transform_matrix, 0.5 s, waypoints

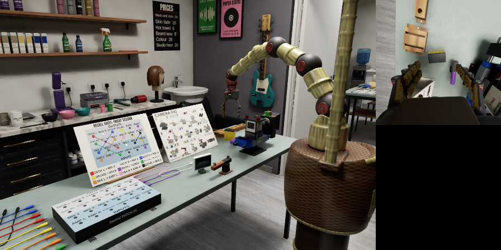R 709 -271 178, -1 1 -100, -99 -15 1, 94. Base. Camera -240 1340 629, 61 -74 -27, -77 -64 -1
matrix: 0.150 -0.989 -0.014 0.709 -0.989 -0.150 0.007 -0.271 -0.009 0.013 -1.000 0.178; gripper: 0.094
base: 0.000 0.000 0.000

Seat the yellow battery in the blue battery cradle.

matrix: 0.190 -0.982 -0.004 0.713 -0.982 -0.190 -0.002 -0.274 0.001 0.004 -1.000 0.058
